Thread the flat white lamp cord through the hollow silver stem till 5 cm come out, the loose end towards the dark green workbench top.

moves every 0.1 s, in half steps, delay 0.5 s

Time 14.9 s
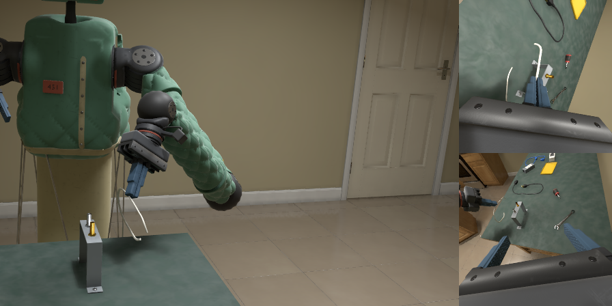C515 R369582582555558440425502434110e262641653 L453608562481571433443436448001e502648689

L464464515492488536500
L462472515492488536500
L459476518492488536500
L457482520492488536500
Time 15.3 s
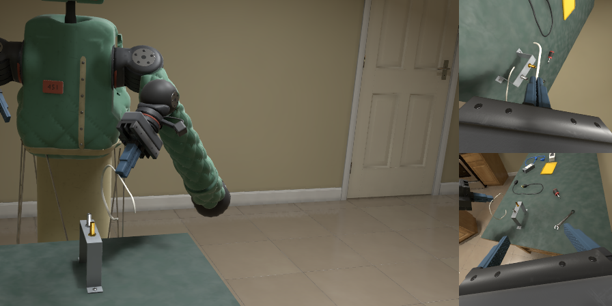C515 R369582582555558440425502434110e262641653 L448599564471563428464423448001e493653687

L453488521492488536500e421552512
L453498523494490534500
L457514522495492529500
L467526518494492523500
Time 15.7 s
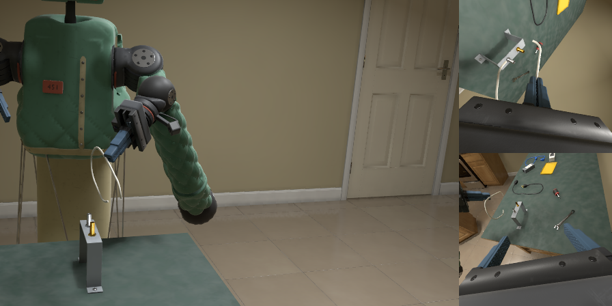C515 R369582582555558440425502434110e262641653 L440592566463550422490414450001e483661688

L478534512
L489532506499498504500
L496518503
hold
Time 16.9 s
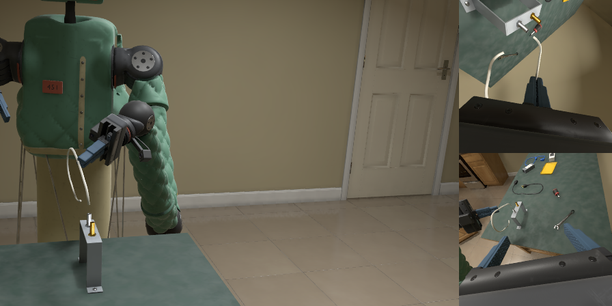C515 R369582582555558440425502434110e262641653 L426599572458531415525413457001e462678698

hold
hold
hold
hold
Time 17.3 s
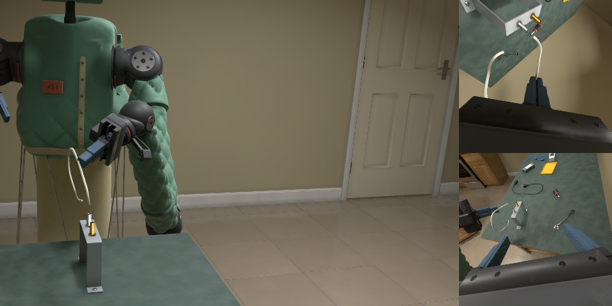C515 R369582581555558440425502434110e262641653 L426599572458531415525413457001e462678698

hold
hold
hold
hold
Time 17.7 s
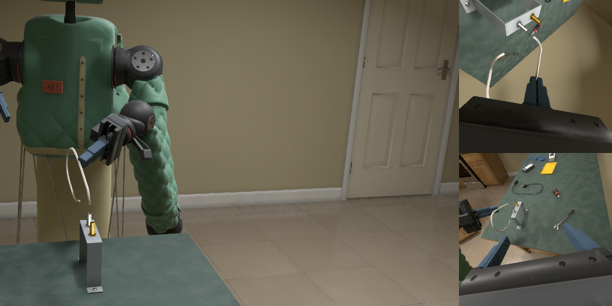C515 R369582582555558440425502434110e262641653 L426599572458531415525413457001e462678698

hold
L502508502
L502518500
L502518500
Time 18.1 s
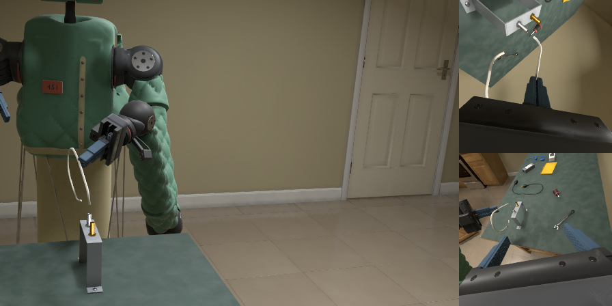C515 R369582581555558440425502434110e262641653 L426599572458531415525413457001e462678698

L500512502
L500508502
L500508502
L503506504
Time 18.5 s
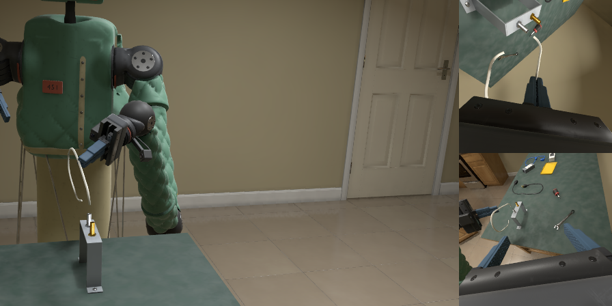C515 R369582582555558440425502434110e262641653 L426600572458531415525413457001e462679700

L503508504
L505508505498500502500
L505508505499500504500
L507506503501500508500
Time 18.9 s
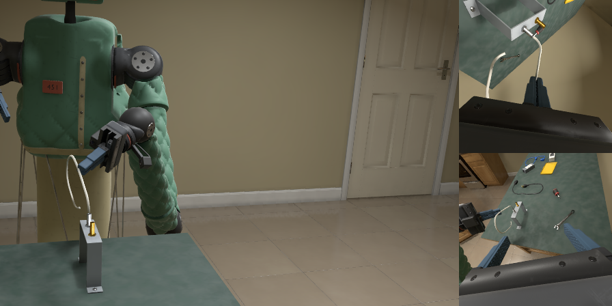C515 R369582582555558440425502434110e262641653 L426603572458531415525413457001e462681701

L508504501502500512500
hold
L502498502501500504500
hold
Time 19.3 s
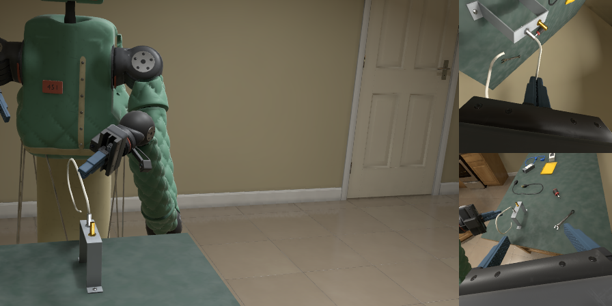C515 R369582581555558440425502434110e262641653 L427606572458530414525413457001e461682703

hold
hold
hold
hold
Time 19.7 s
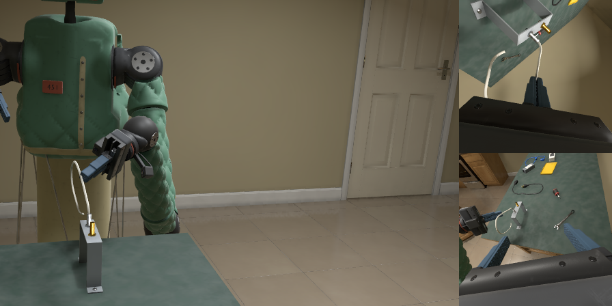C515 R369582581555558440425502434110e262641653 L428607572456528415530415456001e460683704

hold
hold
L504496501503500504500
L506496497510500508500
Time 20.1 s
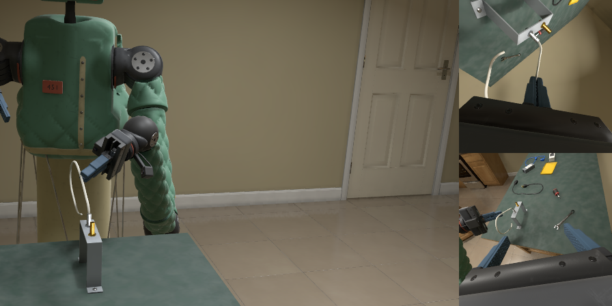C515 R369582582555558440425502434110e262641653 L428607572456528415531416456001e460683704

L507494493518500511500
L506492491525500512500
L506490489526500511500
L506488487528500511500
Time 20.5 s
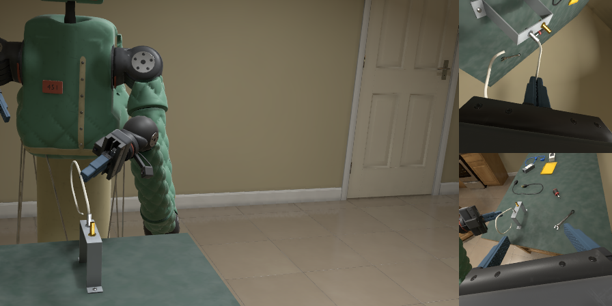C515 R369582582555558440425502434110e262641653 L428607572456529415531416455001e460683704

L506488487528500511500
L506488487528500511500
L508490486528500511500
L510490488528500511500
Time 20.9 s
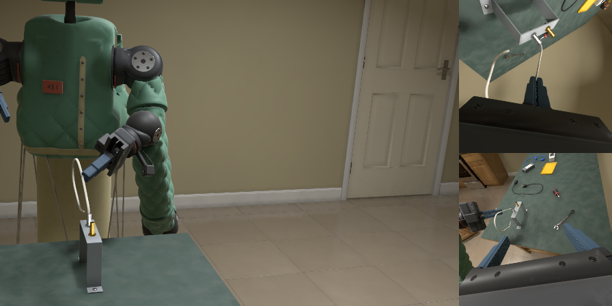C515 R369582581555558440425502434110e262641653 L429606569453539421539429441001e459678697

L510492488527500513500
L510492486527500513500
L510494486527500513500
L510494488527500515500
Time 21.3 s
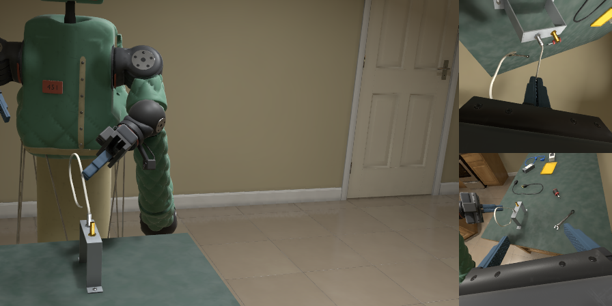C515 R369582581555558440425502434110e262641653 L430604566449550430543444429001e458671688

L510498488525500516500e511468474
L508498488525500514500e531468480
L510498490521500513500e525472483
L509498494514500510500
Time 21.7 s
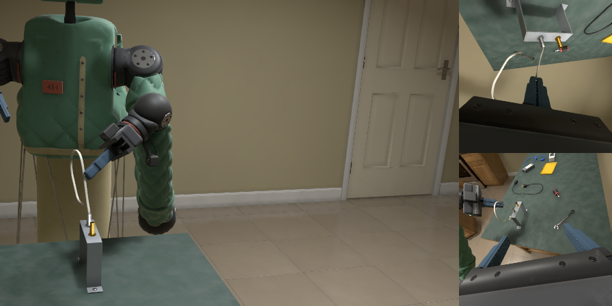C515 R369582581555558440425502434110e262641653 L432603563444558441548464420001e458664680

L506498499507500505500
hold
hold
hold
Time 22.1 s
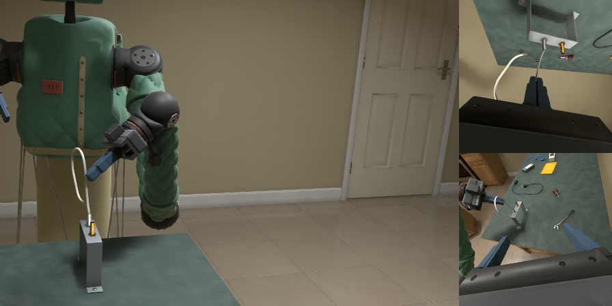C515 R369582581555558440425502434110e262641653 L433603560437561451550484415001e461658676

hold
hold
hold
L502498500505500503500
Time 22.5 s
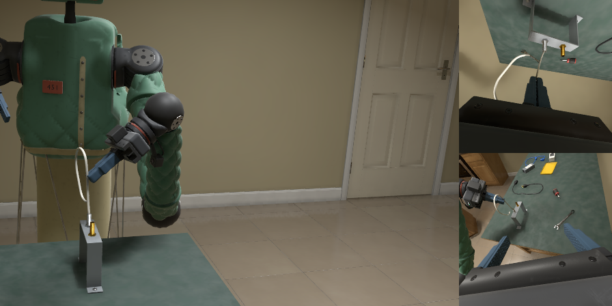C515 R369582582555558440425502434110e262641653 L434603559436561453551488415001e461657675

L505500495512500508500
L508502490519500513500
L510506486523500514500e511472482
L510516488520500511500e529478493
